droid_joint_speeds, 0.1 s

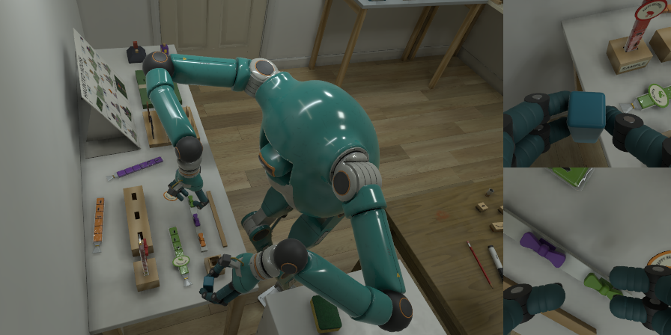R joints 116 50 -88 115 -86 76 -27, 414 -51 59, 0 0 -100, 44 -90 0, 30, tips 0 -24 129, 12 23 131, -12 23 131. L joints 38 71 8 127 -104 75 -77, 508 271 172, 59 -38 -71, -54 -84 0, 17, tips 0 17 145, 12 -18 146, -12 -17 146. Torso joints 408. Base. Camera 714 620 1040, -42 -53 -74, -85 51 11

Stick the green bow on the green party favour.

[-0.09, 0.15, 0.05, 0.20, -0.04, 0.07, -1.49, 0.76, 0.000, 0.000, 0.000, 0.000, 0.000, 0.000, 0.000, 0.000, 0.000, 0.00, 0.00, 0.00, 0.00, 0.00, 0.00, 0.00, 0.98, 0.000, 0.000, 0.000, 0.000, 0.000, 0.000, 0.000, 0.000, 0.000, 0.000, 0.000, 0.000, 0.00]
